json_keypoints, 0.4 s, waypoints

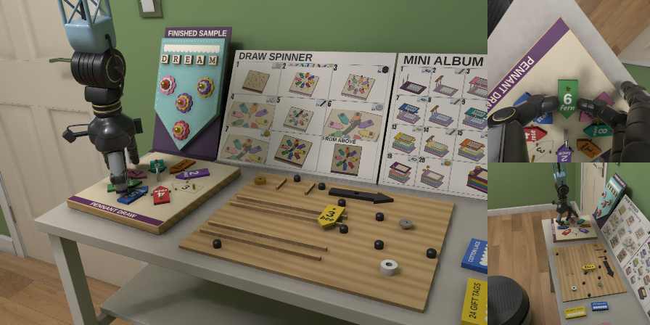R 665 67 36, 8 6 -99, 83 55 10, 27, tips 0 -28 158, 30 100 173, 0 23 160, -30 106 171. Camera -135 -589 495, 84 36 -40, 36 -93 -8
{"arm": {"points": [655.3, 59.8, 155.1, 645.4, 54.5, 33.4, 684.4, 80.4, 38.2], "thumb": [0.0, -27.7, 158.0], "index": [30.3, 99.8, 173.3], "middle": [0.0, 22.7, 159.8], "ring": [-30.3, 106.1, 171.4]}}

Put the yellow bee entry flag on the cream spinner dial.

{"arm": {"points": [656.1, 60.4, 169.2, 640.0, 50.9, 47.0, 689.8, 84.0, 52.6], "thumb": [0.0, -32.8, 158.0], "index": [30.3, 116.0, 163.9], "middle": [0.0, 30.2, 159.8], "ring": [-30.3, 120.9, 161.0]}}
